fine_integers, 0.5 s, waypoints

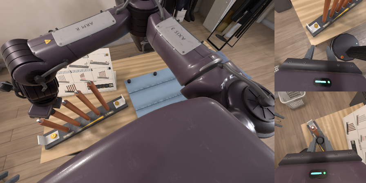R 431 189 282, 25 44 -86, 87 -50 0, 27. L 301 415 190, 35 -36 -87, -71 -71 1, 41. Base. Head -33 60. Camera 110 -33 693, 42 -27 -87, -54 -84 0
43062,18933,28229,-24294,-14006,-6528,2663,30094,41489,19033,26376,-10894,7021,4088,0,0,0,-5752,10477

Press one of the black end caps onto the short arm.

42984,18957,27519,-24302,-14004,-6502,125,30073,41506,19048,26389,-10901,7017,4088,1,0,-1,-5742,10477
